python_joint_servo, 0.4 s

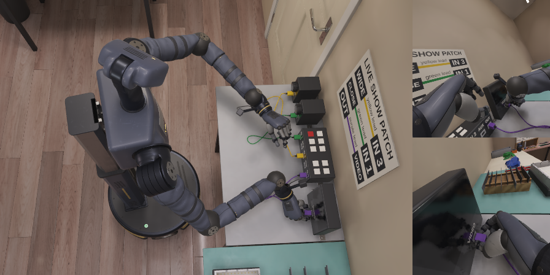R joints 23 26 -26 82 -21 -83 146, 625 -399 840, 73 -14 -67, -27 -96 -9, 4, tips 14 35 123, 15 63 125, 7 45 63, -10 43 56, -22 42 51. L joints 60 22 -84 82 16 12 61, 561 -137 991, 14 -79 -60, -39 51 -77, 13, tips 15 -27 124, 16 -67 126, 7 -44 74, -10 -40 66, -21 -39 60. Torso joints 735. Base. Camera 109 -556 2322, 12 36 -93, 97 -24 3
right.servo_j([0.410, 0.448, -0.458, 1.428, -0.361, -1.442, 2.546])
right.gripper.move(0.004)
right.move_thumb(0.014, 0.035, 0.123)
right.move_index(0.015, 0.063, 0.125)
right.move_middle(0.007, 0.045, 0.063)
right.move_ring(-0.010, 0.043, 0.056)
right.move_little(-0.022, 0.042, 0.051)
left.servo_j([1.055, 0.392, -1.472, 1.435, 0.284, 0.216, 1.057])
left.gripper.move(0.013)
left.move_thumb(0.015, -0.027, 0.124)
left.move_index(0.016, -0.067, 0.126)
left.move_middle(0.007, -0.044, 0.074)
left.move_ring(-0.010, -0.040, 0.066)
left.move_little(-0.021, -0.039, 0.060)
torso.move(0.735)
base.move(0.000, 0.000, 0.000)

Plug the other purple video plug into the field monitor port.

right.servo_j([0.381, 0.487, -0.516, 1.446, -0.444, -1.403, 2.518])
right.gripper.move(0.000)
right.move_thumb(0.021, 0.066, 0.109)
right.move_index(0.022, 0.028, 0.108)
right.move_middle(0.006, 0.045, 0.063)
right.move_little(-0.021, 0.041, 0.051)
left.move_middle(0.007, -0.043, 0.074)
base.move(0.000, 0.000, 0.002)
